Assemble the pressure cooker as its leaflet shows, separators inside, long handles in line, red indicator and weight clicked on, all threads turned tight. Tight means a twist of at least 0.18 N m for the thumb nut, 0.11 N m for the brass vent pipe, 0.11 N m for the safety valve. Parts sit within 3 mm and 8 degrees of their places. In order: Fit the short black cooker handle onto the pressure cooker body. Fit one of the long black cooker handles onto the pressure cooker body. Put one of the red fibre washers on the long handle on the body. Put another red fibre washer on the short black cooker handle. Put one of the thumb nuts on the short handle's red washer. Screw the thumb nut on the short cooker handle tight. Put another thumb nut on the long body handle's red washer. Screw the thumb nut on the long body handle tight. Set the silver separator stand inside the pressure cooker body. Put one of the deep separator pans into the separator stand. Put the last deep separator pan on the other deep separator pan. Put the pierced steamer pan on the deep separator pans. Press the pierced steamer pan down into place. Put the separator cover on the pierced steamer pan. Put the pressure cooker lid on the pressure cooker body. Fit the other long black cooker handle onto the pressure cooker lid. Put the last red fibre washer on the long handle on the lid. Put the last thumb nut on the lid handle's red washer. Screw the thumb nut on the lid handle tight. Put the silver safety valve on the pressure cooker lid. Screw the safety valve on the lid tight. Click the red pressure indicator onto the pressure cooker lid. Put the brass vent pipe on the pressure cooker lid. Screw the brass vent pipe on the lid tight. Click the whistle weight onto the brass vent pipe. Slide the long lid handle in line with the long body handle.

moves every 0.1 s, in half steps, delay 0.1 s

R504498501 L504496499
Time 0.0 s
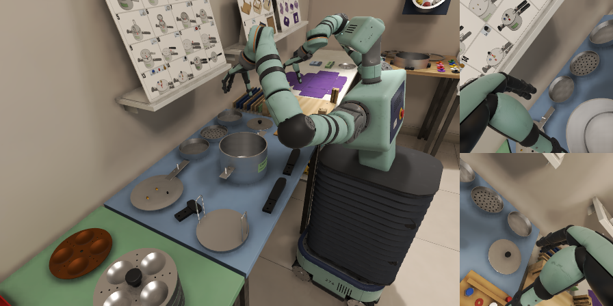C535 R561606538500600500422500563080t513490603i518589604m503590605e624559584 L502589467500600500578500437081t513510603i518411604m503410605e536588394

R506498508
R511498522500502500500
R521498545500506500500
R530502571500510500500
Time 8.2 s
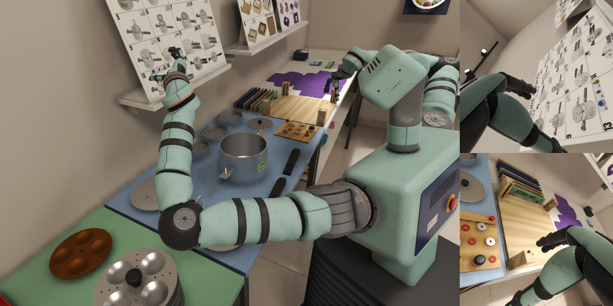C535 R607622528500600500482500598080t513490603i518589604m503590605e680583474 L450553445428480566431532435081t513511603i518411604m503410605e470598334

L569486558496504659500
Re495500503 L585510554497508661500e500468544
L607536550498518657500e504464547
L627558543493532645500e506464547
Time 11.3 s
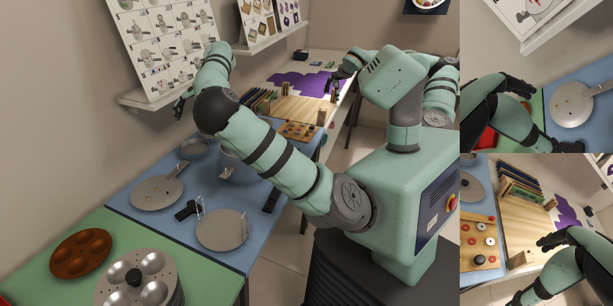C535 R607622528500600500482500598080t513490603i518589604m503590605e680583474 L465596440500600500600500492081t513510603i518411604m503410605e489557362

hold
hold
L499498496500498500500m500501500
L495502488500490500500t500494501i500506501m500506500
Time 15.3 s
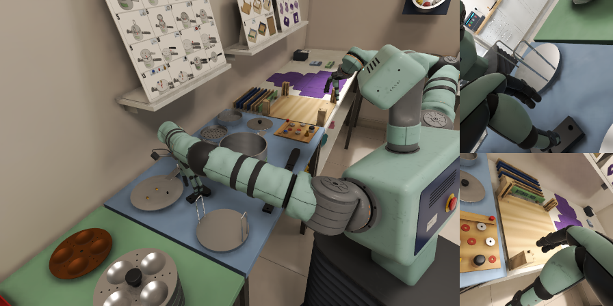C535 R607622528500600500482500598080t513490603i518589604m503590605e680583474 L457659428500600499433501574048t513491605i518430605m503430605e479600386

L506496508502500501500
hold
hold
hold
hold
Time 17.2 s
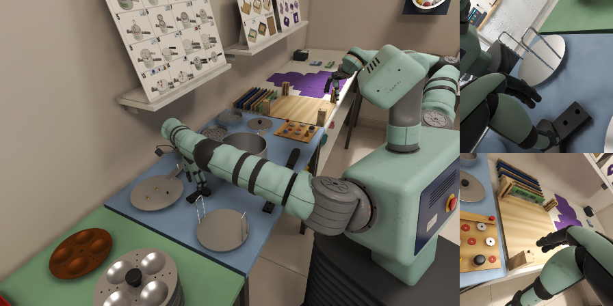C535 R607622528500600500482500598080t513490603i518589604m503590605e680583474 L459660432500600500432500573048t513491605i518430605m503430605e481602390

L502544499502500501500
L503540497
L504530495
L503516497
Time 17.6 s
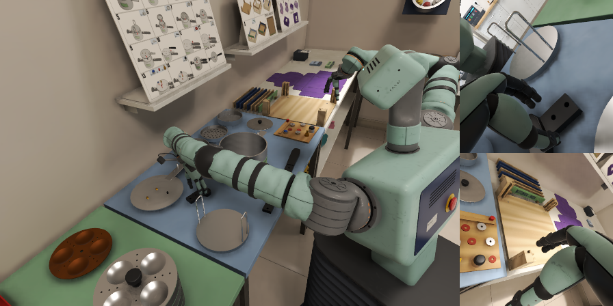C535 R607622528500600500482500598080t513490603i518589604m503590605e680583474 L459670432500600500432500573048t513491605i518430605m503430605e481608391

L501512496
L501510496
L503506497
hold
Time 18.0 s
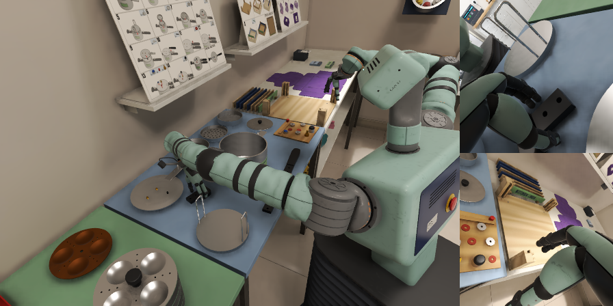C535 R607622528500600500482500598080t513490603i518589604m503590605e680583474 L458673432500600500432500573048t513491605i518430605m503430605e481610392

hold
Lt500497500i500503500m500503500
Lt500495500i500505500m500505500
Li500505500
Lt500495500i500505500m500505500
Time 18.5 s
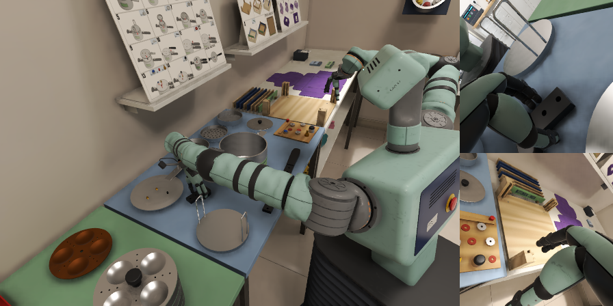C535 R607622528500600500482500598080t513490603i518589604m503590605e680583474 L459673432500600500432500573041t513488605i518434605m504434605e481610392

Lt500496500i500505500m500505500
Lt500496500i500505500m500505500
Lt500496500i500505500m500505500
Lt500495500i500505500m500505500
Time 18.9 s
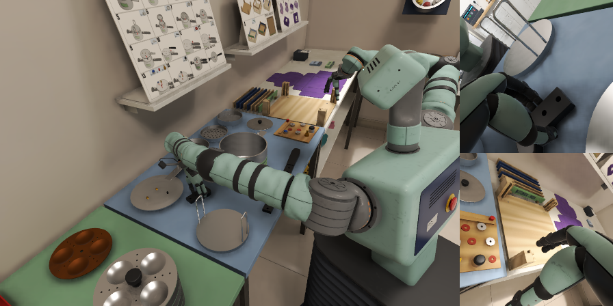C535 R607622528500600500482500598080t513490603i518589604m503590605e680583474 L459673432500600500432500573031t513484605i518440605m504440605e481610392

Li500505500m500505500
Lt500498500i500501500m500501500
Lt500494499i500503499m500501499
Lt500490498i500505499m500502499
L502496494t500488497i500507498m500503499
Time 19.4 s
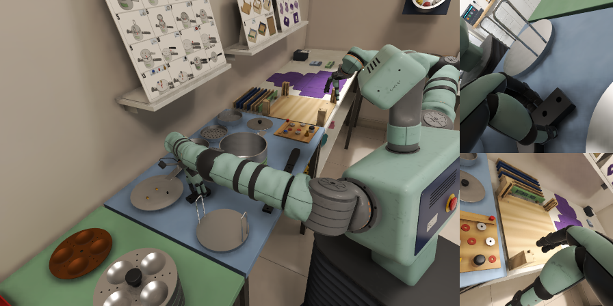C535 R607622528500600500482500598080t513490603i518589604m503590605e680583474 L459673432500600500432500573028t513482605i518442605m504441605e481610392

L504490495
L503480497t501488497i499508498m500505498
L501470496
L504462495
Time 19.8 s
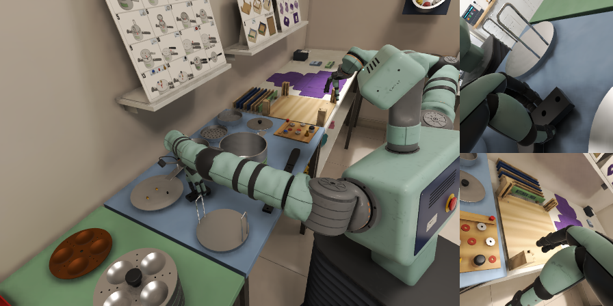C535 R607622528500600500482500598080t513490603i518589604m503590605e680583474 L458669432500600500432500573027t513482604i517442605m504441605e481608391

L504458495
L504462495
L504476495
L503490497500498500500
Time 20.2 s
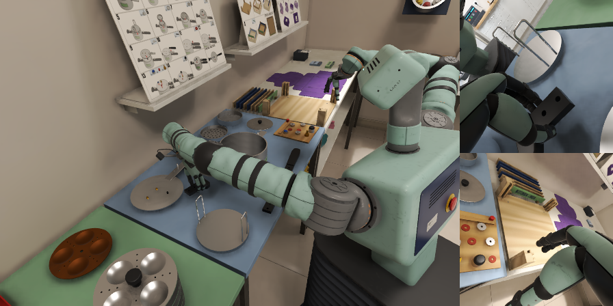C535 R607622528500600500482500598080t513490603i518589604m503590605e680583474 L459662432500600500431500573027t513482604i517442605m503442605e481603390

hold
hold
L502492494500512500500
L504484495500524500500
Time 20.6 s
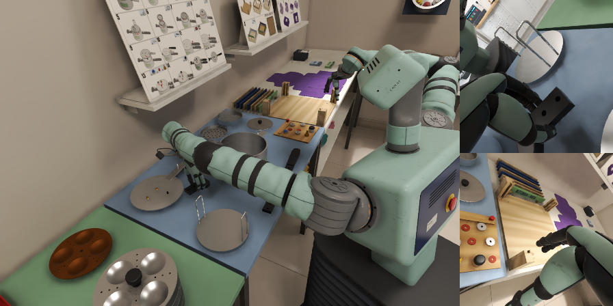C535 R607622528500600500482500598080t513490603i518589604m503590605e680583474 L458662432500600500434500575027t513482604i517442605m503442605e481602390

L507476498500542500500
L509468498500558500500
L509462498500566500500
L509460496499570502500
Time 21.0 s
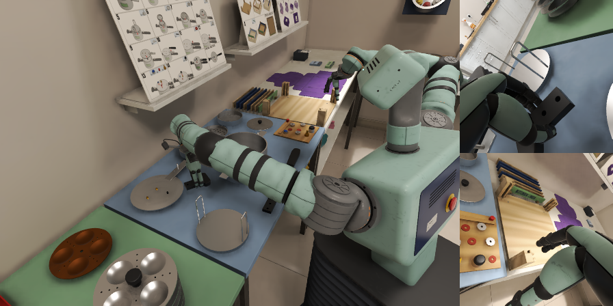C535 R607622528500600500482500598080t513490603i518589604m503590605e680583474 L460656432500600500469500595027t513482604i517442605m503442605e482594391

L511462497499572502500
L515464500500572500500
L516464500498570499500
L518464501498570499500e501466480
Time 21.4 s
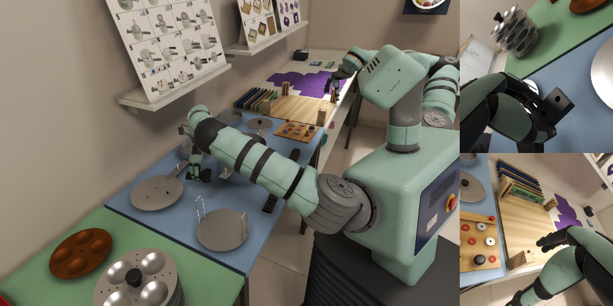C535 R607622528500600500482500598080t513490603i518589604m503590605e680583474 L463648433499600500524500597027t513482604i517442605m503442605e484582387

L520468501500570500500
L524470503501570498500
L529472502499570498500
L530476504500572500500
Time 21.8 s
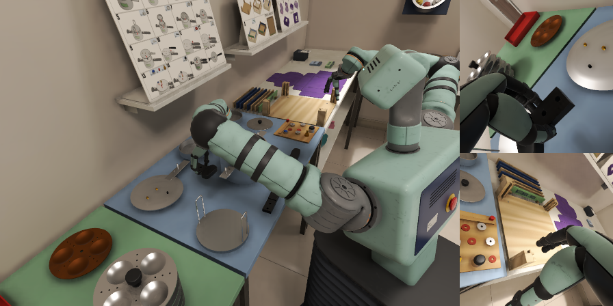C535 R607622528500600500482500598080t513490603i518589604m503590605e680583474 L468642434500600500571500570027t513482604i517442605m503442605e483575379

L532482505500570500500
L534486503501570498500
L534490503501570498500
L534492505500570500500
